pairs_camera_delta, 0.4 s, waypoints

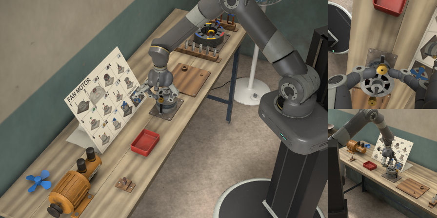R -13 -46 2021, 1 73 68, -97 -16 19, 26, tips 0 -26 158, 30 123 159, 0 23 160, -30 119 162. Base. Camera 1442, -1 -73 -68

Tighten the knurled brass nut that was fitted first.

position x=+0 y=-1 z=+1 rotation rx=-0.3 ry=-35.9 rz=-33.2 grip=-1 thumb thumb_x=+0 thumb_y=+1 thumb_z=+0 index index_x=+0 index_y=+2 index_z=-2 middle middle_x=+0 middle_y=+0 middle_z=+1 ring ring_x=+0 ring_y=+5 ring_z=-4 | base forward=+0 left=+0 turn_left=+0.0
